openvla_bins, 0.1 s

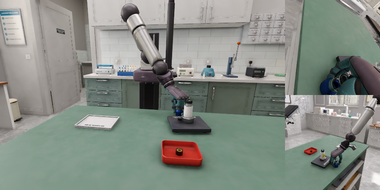R 185 83 764, 0 97 25, 76 16 -63, 31, tips 15 23 125, 24 69 125, 6 68 125, -10 40 66, -21 39 59. Camera 1131, 1 -97 -25

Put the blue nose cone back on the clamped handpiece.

128 128 128 128 128 128 36 128 130 127 128 127 128 128 127 128 128 128 128 128 128 128
